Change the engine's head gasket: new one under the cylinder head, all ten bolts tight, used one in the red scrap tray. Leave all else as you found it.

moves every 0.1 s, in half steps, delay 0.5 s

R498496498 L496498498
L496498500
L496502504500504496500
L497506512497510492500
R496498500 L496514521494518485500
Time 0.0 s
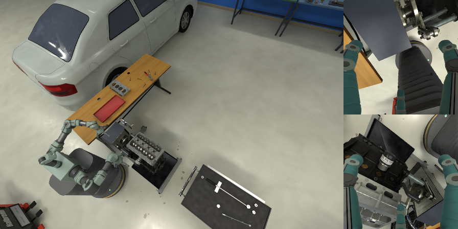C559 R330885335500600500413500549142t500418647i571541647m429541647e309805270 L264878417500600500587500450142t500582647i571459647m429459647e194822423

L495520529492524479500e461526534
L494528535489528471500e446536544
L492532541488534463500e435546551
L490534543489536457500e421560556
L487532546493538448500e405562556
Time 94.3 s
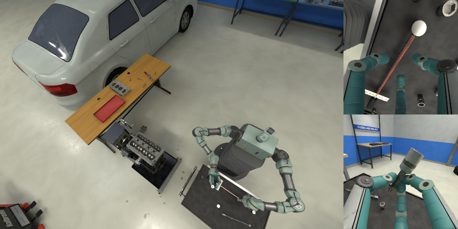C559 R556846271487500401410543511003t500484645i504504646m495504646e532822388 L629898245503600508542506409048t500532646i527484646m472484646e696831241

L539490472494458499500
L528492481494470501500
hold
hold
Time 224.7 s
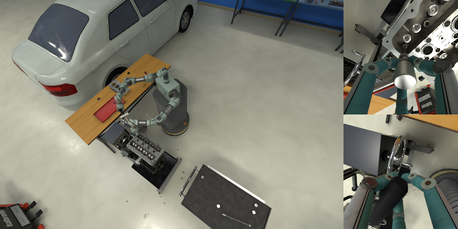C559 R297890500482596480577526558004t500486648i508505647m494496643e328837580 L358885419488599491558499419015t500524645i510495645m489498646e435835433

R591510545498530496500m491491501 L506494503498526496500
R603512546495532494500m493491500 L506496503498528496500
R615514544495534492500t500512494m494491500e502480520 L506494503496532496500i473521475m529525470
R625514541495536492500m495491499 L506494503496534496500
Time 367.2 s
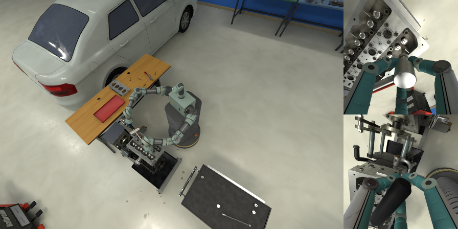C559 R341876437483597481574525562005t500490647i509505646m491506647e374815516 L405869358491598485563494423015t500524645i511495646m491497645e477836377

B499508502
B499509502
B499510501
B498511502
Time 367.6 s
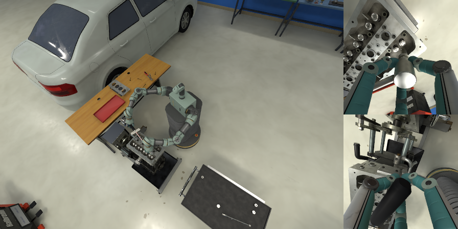C559 R344876435483597481574525563004t500490647i509505646m491505647e376815514 L408869356491598485564494423015t500524645i511495646m491497645e480836375

B498511502
Rt500503499 B498511502
Rm501496498 B499511502
B499512502
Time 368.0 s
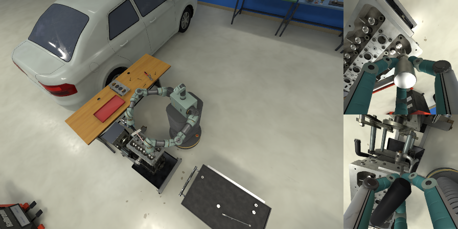C559 R346875432483597481574525563004t500490647i509505646m491505647e378815511 L411869353491598485564494423015t500524645i511495646m491497645e483836372

B498512502
Rm501495498 B498512502
B498511502
B499511502
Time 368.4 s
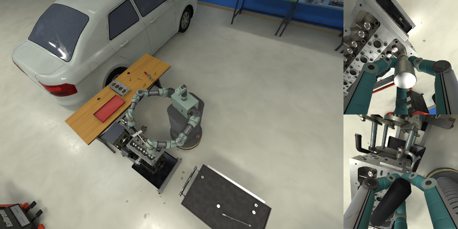C559 R350875429483597481573525563004t500490647i509505646m491505647e381815508 L415869350491598485564494424015t500524645i511495646m491497645e486836370

Rm501496499 B498511502
B498511502
Rm500496500 B498511502
B499510502
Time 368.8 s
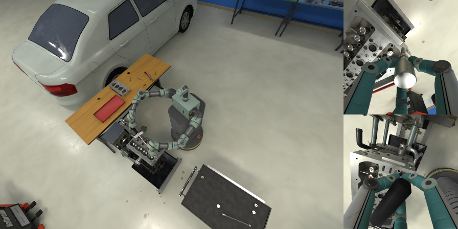C559 R353876425483597481573525564004t500490647i509505646m491505646e384815504 L419869346491598485565494424015t500524645i511495646m491497645e490836367

Rm501495499 B499509502
Rm501495499 B499508501
B499508501
B499507501
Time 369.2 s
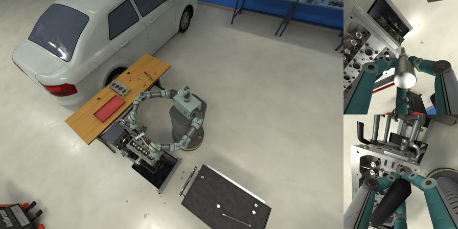C559 R358876420483597481573525564004t500490647i509505646m491505646e388815500 L424869343491598485565494424015t500524645i511495646m491497645e495836363

B499506501
B499505501
B499504501
B500503501
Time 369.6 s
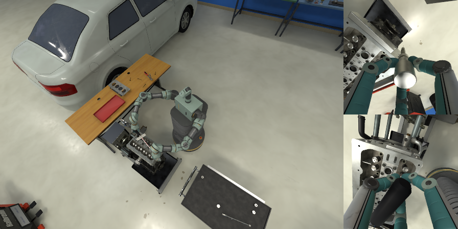C559 R361875417483597481572525564005t500490647i509505646m491505647e390815498 L427869340491598485565494425015t500524645i511495646m491497645e498836361

B500502500
Rm502494498
hold
B500501501
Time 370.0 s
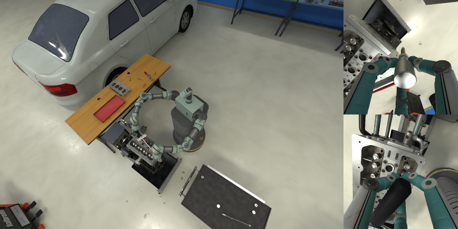C559 R363875415484597481572525565005t500490647i509505646m491506647e393815495 L429869338491598485566494425015t500524645i511495646m491497645e500836359

B500502501
Rt500502498 B500503501
B499504500
Rt500503498 B499505501
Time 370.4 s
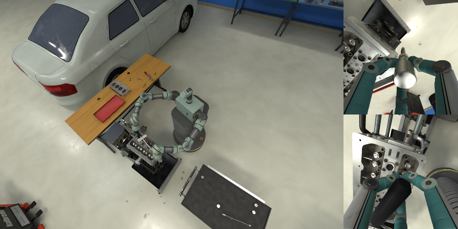C559 R363876415484597481572525565005t500490647i509505646m491505647e393815495 L430869337491598485566494425015t500524645i511495646m491497645e501836359

B499506501
Rt500503499 B499507501
B499508501
Rm501496498 B499509501
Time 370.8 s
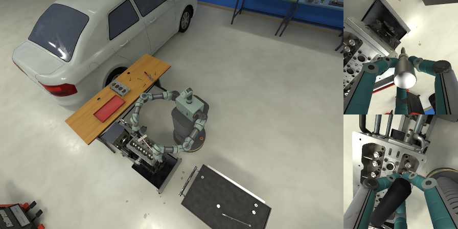C559 R364875414484597481572525565004t500489646i509505646m491505647e394815494 L431869337491598485566494425015t500524645i511495646m491497645e502836358

B499509502
B498510502
B498510502
Rt500503499m501496499 B498511502
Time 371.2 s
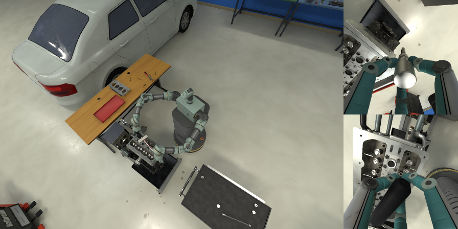C559 R366875412484597481572525565004t500489646i509505646m491504647e395815493 L433869335491598485566494425015t500524645i511495646m491497645e504836357

Lt499464476i475522478m530523470 B499511502
B499511502
Rm501496499 B499511502
B498512502
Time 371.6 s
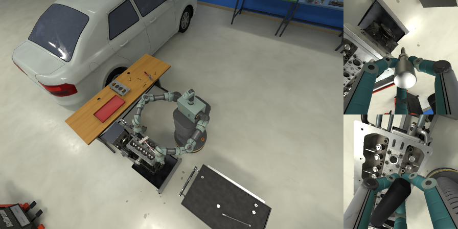C559 R369876409484597481571525565004t500490646i509505646m491504646e398815490 L436869332491598485566494425015t500524645i511495646m491497645e507836355

Rt500503499 B498512502
Rm501496499 B498512502
B498511502
B498511502
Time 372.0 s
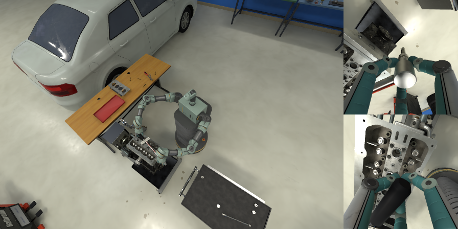C559 R373875406484597480571525566004t500490646i509505646m491505646e401815486 L441869329491598484567494426015t500524645i512495646m491497645e511836352

Rm501496499 B499511502
B499511502
B499510502
B498509502
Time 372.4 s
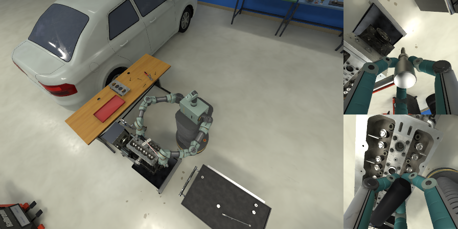C559 R377875402484597480571525566004t500490647i509505646m491505646e405815483 L445869326491598484567494426015t500524645i512495646m491497645e515836349

B499508501
B499508501
B499507501
L502494502500502498500 B499506501
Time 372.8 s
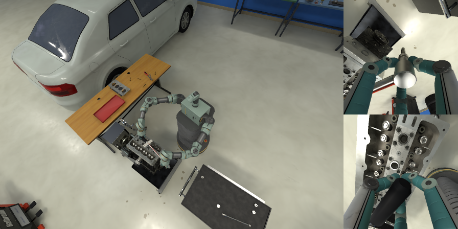C559 R381875398484597480570525566004t500490647i509505646m491505647e408815479 L449869323491598484568494427015t500523645i512495646m491497645e519836346

B499505501
Rm502495499 B499504501
B499503501
hold
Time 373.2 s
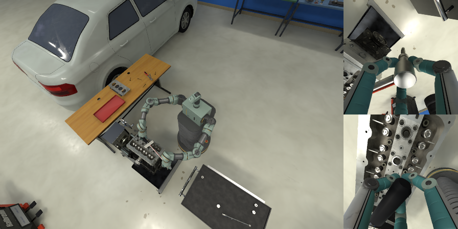C559 R384875395484597480570525567004t500490647i509505646m491505647e411815476 L453869320491598484568494427015t500524645i512495646m491497645e523836343

hold
B500501500
hold
B500502500
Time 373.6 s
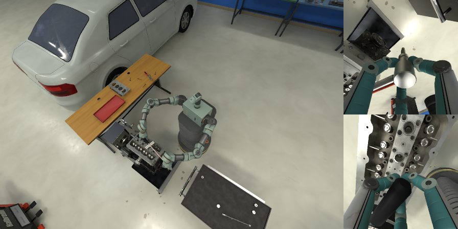C559 R386876394484597480570525567004t500490647i509505646m491505647e413815475 L455869318492599485568494427015t500524645i512495646m491497645e524836342

Rm502495498 B500503500
B500505501
B499506501
B499506501
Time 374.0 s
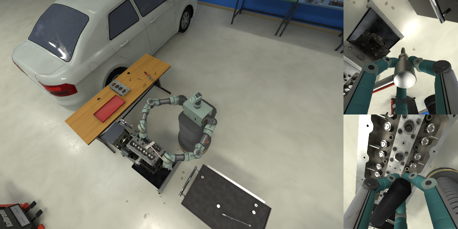C559 R386876393484597480570525567004t500490647i509505646m491505647e413815474 L455869318492598485568494427015t500523645i512495646m491497645e525836342

B499507501
B499508502
B498509502
Rm501495498 B498509502
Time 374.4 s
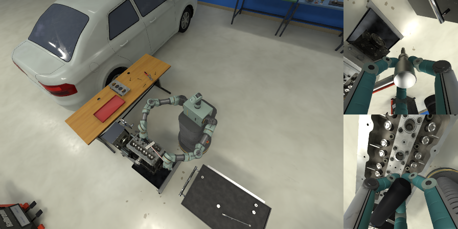C559 R387876393484597480570525567004t500490647i509505646m491505647e414815473 L456869317492598485568494427015t500523645i512495646m491497645e526836341

L506494503 B499510502
B499511502
B499511501
B498511502
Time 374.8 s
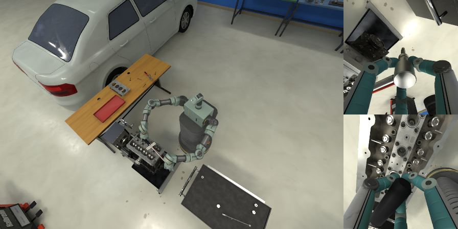C559 R389875390484597480570525567004t500490647i509505646m491505647e416815471 L459869315492598485568494427015t500523645i512495646m491497645e528836340

B498512502
B498512502
B498512502
B498511502
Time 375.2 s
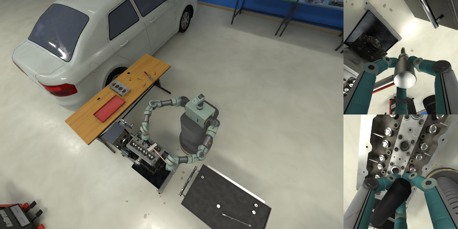C559 R393875387484597480569525568004t500490647i509505646m491505646e419815468 L463869313492598485568494427015t500523645i512495646m491497645e532836337

B499511502
B499511502
B499511502
B498510502
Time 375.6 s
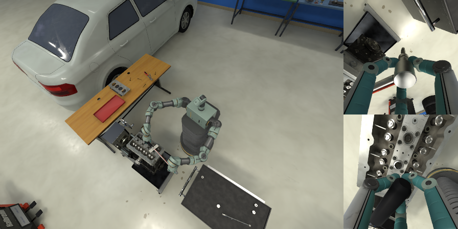C559 R397876383485597480569525568004t500490647i509505646m491505646e423815465 L467869309492599485569494428015t500523645i512495646m491497645e537836334

B498510502
B498509502
B499508501
B499507501
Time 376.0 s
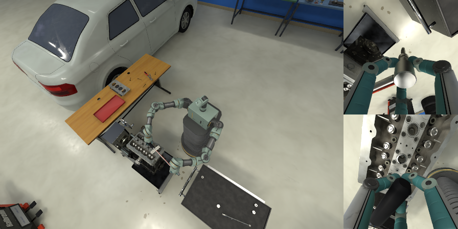C559 R401875380485597480568525568004t500490647i509505646m491505646e426815461 L472869306492598485569494428015t500523645i512495646m491497645e541836331

B499507501
B499506501
Rt500502498 B500505501
Lt499464476i474522477 B500504501
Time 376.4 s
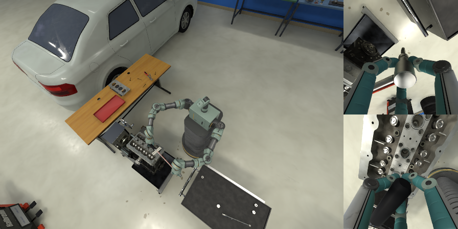C559 R405875377485597480568525569004t500490647i509505646m491505646e430815458 L476869303492599485570494428015t500523645i512495646m491497645e545836329

hold
hold
Rt500503499m501495499
B500501500
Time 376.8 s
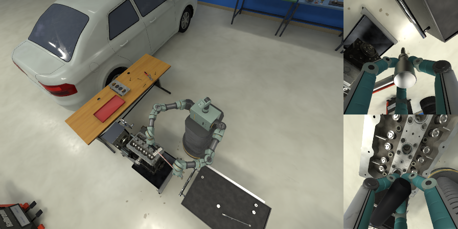C559 R407876374485597480568525569004t500490647i509505646m491505646e432815456 L478869301492599485570494429015t500524645i512495646m491497645e547836327

B500502500
Rt500503499m501496499 B499503500
B499504501
B499505501
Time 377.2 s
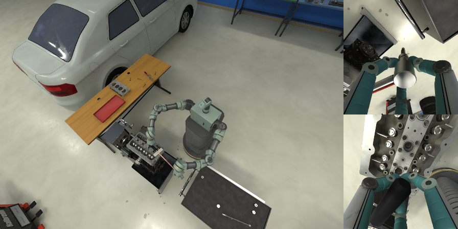C559 R408875373485597480568525569004t500490646i509505646m491505646e433815455 L480869300492599485570494429015t500524645i511495646m491497645e548836327

Rt500503499 B499506501
B499506501
B499507501
Rm501496499 B499508502
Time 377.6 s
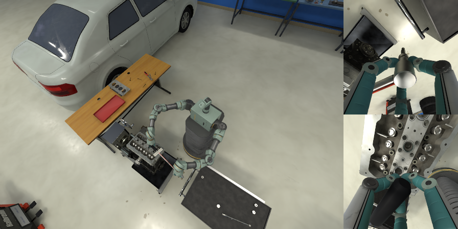C559 R409876373485597480568525569004t500490646i509505646m491505647e433815455 L480869300492599484570494429015t500523645i511495646m491497645e549836326

B499509502
Rt500504499 B499510502
B499510501
B498511502
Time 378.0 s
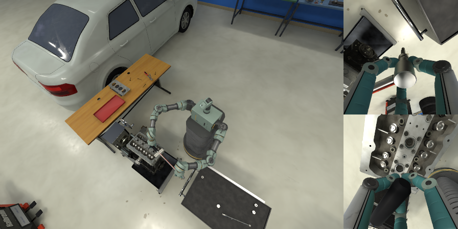C559 R411875372485597480568525569004t500490647i509505646m491505647e435815453 L482869299492598484570494429015t500523645i511495646m491497645e551836325

B498511502
B498511502
B499511502
Rt500503498m501495498 B498512502
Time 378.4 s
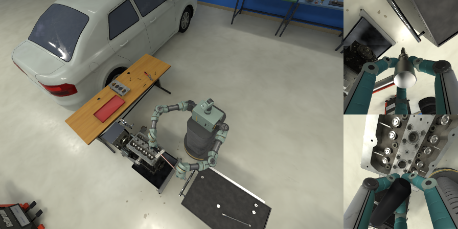C559 R414875369485597480567525570004t500490647i509505646m491505647e438815451 L486869296493598484570494429015t500523645i511495646m491497645e554836323

B498512502
B498512502
B499511502
Rm501495499 B499511502
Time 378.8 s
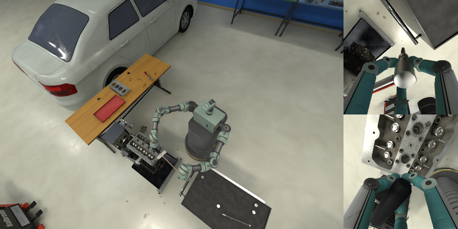C559 R418875366485597480567525570004t500490647i509505646m491506647e441815448 L490869293493599484571494430015t500523645i511495646m491497645e559836320

B498511502
B498511502
B498510502
Rt500502499 B499510502
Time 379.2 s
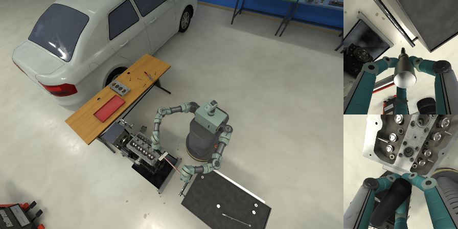C559 R422876362485597479566525570004t500490646i509505646m491505646e445815444 L495869290493599484571494430015t500524645i511495646m491497645e563836317

Rm501494498 B499509502
B499508501
B499507501
B499507501
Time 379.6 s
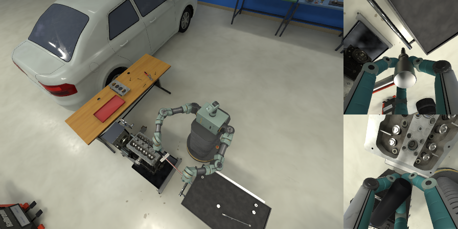C559 R426876358485597479566525571004t500490646i509505646m491506647e449815441 L499869287493599484572494430015t500524645i511495646m491497645e567836315

B499506501
B499505501
B500504501
Rm501495499 B500503501
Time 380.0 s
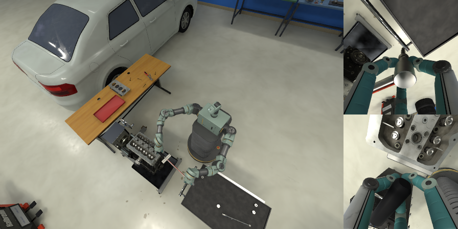C559 R430875355485597479566525571004t500490647i509505646m491505646e452815438 L503869285493599484572494431015t500524645i511495646m491497645e571836313

B500502500
hold
Rt500503499m501495499 B500501500
B499501500
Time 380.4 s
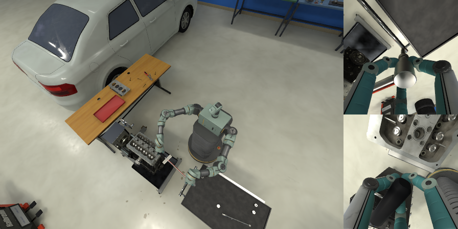C559 R432875354485597479566525571004t500490647i509505646m491505646e454815436 L505869283493599484572494431015t500524645i511495646m491497645e573836311

B499502500
B499503501
B500505501
Rt500504498m501495498 B500506501
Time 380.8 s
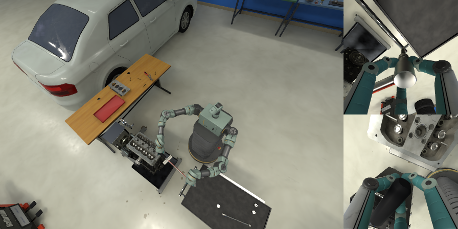C559 R433876353485597479565525571004t500490647i509505646m491505647e454815436 L506869282493599484572494431015t500524645i511495646m491497645e574836311

B499506501
B499507501
B499508501
B499509501
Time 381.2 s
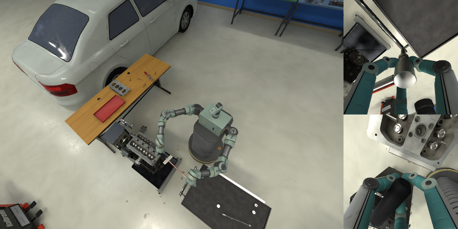C559 R433875353486597479565525571005t500489647i509505646m491505647e455815435 L507869282493598484572494431015t500523645i511495646m491497645e575836310

B498509502
B498510502
Rm501496499 B499511502
B499511502
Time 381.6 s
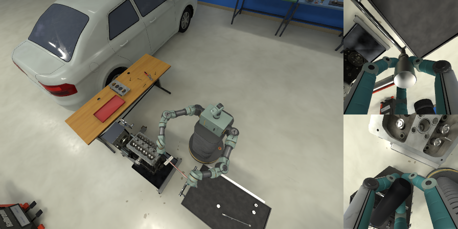C559 R436876351486597479565525572004t500490646i509505646m491505646e457815433 L509869280493599484572494431015t500524645i511495646m491497645e577836309

B498511502
B498511502
B498512502
B499512502
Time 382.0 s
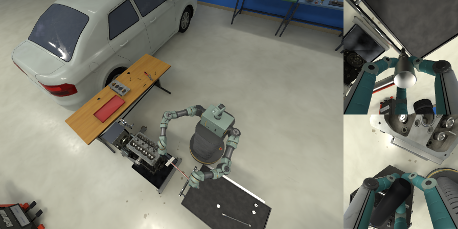C559 R440875348486597479565525572004t500490646i509505646m491505646e461815430 L514869278493598484573494432015t500523645i511495646m491497645e582836306

Rm501495499 B498512502
B499511502
B498511502
B499511502
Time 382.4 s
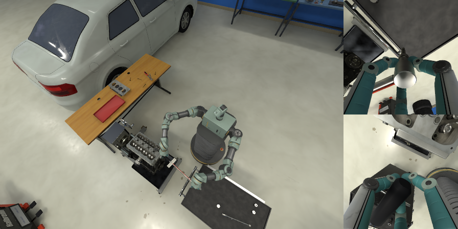C559 R443876345486597479565525572004t500490646i509505646m491505647e464815428 L518869275493599484573494432015t500524645i511495646m491497645e585836304

B498510502
Lt499464476i474523476 B499509502
Rt500503499 B498509502
B499509501
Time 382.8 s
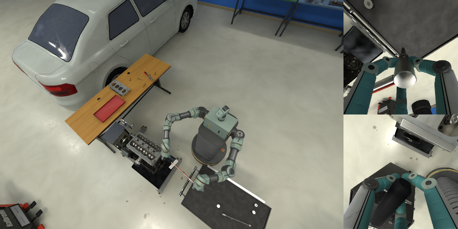C559 R448876341486597479564525573004t500490646i509505646m491505647e468815424 L523869272493599484573494432015t500523645i511495646m491497645e590836302

Rm502495498 B499508501
B499507501
B499506501
B499504501
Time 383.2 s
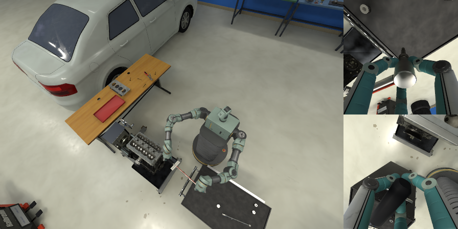C559 R452875338486597479564525573004t500490646i509505646m491505647e471815421 L527869269493599484574494433015t500524645i512495646m491497645e594836299

B500503501
Rt500503498 B500502501
Rm501495498 B500502500
hold
